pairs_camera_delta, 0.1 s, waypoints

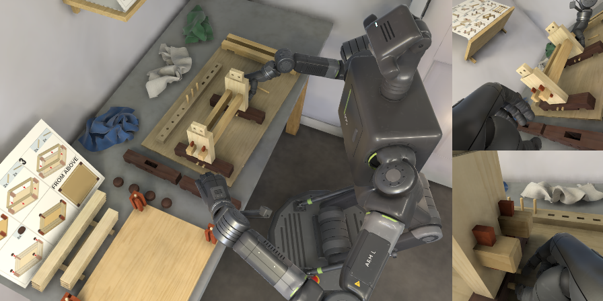R 61 -194 1559, -29 90 34, -87 -39 29, 5, tips 15 32 125, 16 61 125, 7 43 73, -10 40 66, -21 40 59. L -36 118 1163, -21 19 96, 21 97 -15, 26, tips 15 -27 125, 21 -68 126, 4 -67 125, -12 -68 121, -27 -70 109. Base. Camera 1223, -3 -55 -83

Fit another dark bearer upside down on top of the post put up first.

R: position x=+2 y=-4 z=+3 rotation rx=+0.0 ry=-0.1 rz=+0.1 grip=+1 thumb thumb_x=+0 thumb_y=+0 thumb_z=+0 index index_x=+1 index_y=+0 index_z=+1 middle middle_x=+0 middle_y=+0 middle_z=+1 ring ring_x=+0 ring_y=+0 ring_z=+0 little little_x=+0 little_y=+0 little_z=+0 | L: position x=+1 y=-1 z=+0 rotation rx=-0.2 ry=-0.4 rz=-0.2 thumb thumb_x=+0 thumb_y=+0 thumb_z=+0 middle middle_x=+0 middle_y=-1 middle_z=+0 ring ring_x=+0 ring_y=+0 ring_z=+0 little little_x=-1 little_y=+0 little_z=+0 | base forward=+0 left=+0 turn_left=+0.0
